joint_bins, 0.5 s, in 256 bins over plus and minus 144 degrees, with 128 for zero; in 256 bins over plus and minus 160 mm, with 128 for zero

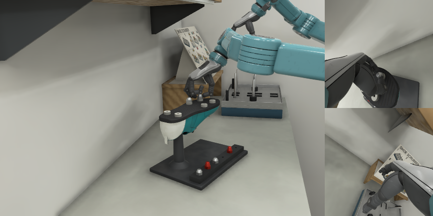R joints 118 42 -72 99 78 -98 55, 532 -196 353, 0 0 -100, 100 0 0, 96, tips 15 -12 123, 21 106 124, 4 106 125. L joints 110 26 -93 92 64 -100 101, 585 160 196, 0 -1 -100, -78 -63 0, 9, tips 18 -29 107, 18 -64 108, 7 -43 74. Torso joints 274. Base. Camera 197 1125 470, 47 -84 -28, -88 -48 -5

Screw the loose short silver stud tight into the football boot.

128 128 128 128 128 128 128 255 128 128 128 128 128 128 128 128 128 134 129 119 130 133 137 126 7 128 126 127 128 130 127 128 128 127 129 128 128 128
